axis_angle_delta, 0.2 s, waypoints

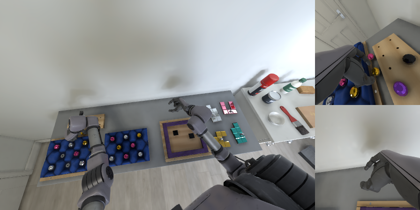R 437 -271 151, 39 63 -67, 79 -60 -11, 22, tips 15 21 125, 23 72 126, 5 43 74, -11 40 66, -27 38 59. L 627 336 50, 0 0 -100, -26 -96 0, 22, tips 15 -21 125, 23 -72 126, 5 -43 74, -11 -40 66, -27 -38 60. Base. Camera 214 -33 802, 39 -23 -89, -52 -85 0

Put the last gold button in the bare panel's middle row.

right position: 0.0 0.0 0.0; gripper: 2.2; thumb: 0.0 0.0 0.0; index: 0.0 0.0 0.0; middle: 0.0 0.0 -0.1; ring: 0.0 0.0 -0.1; little: 0.0 0.0 0.0
left position: 0.5 -0.3 -1.0; rotation: -0.09 -0.96 0.25 0.1; gripper: 2.2; thumb: 0.1 -0.1 0.0; index: 0.0 0.1 0.0; middle: 0.0 0.0 0.0; ring: 0.0 0.0 0.0; little: 0.0 0.0 0.0
base: 0.0 0.0 0.0
